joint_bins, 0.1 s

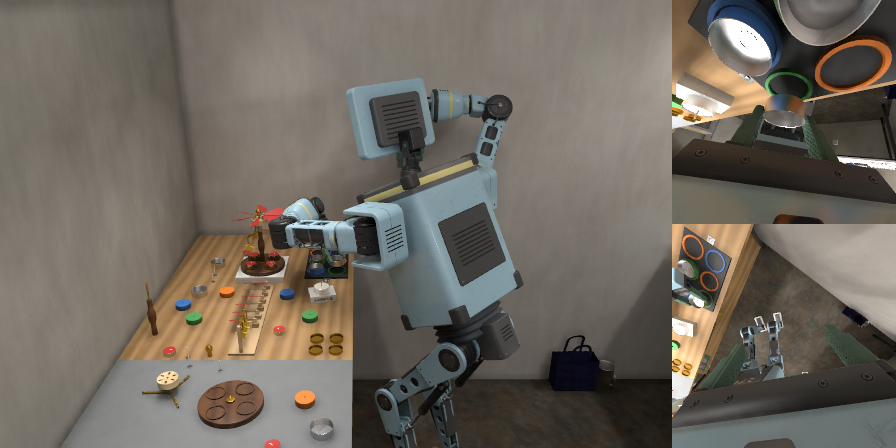R joints 24 137 37 117 144 -89 44, 342 -265 1187, 0 0 -100, 0 -100 0, 110. L joints 107 17 -89 80 114 -103 67, 421 62 868, -62 2 -79, -1 -100 -2, 55. Torso joints 390. Base. Camera -977 1348 1779, 68 -63 -38, -69 -73 -3

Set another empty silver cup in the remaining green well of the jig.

128 128 128 128 128 128 128 255 127 128 128 128 127 128 127 123 128 128 128 128
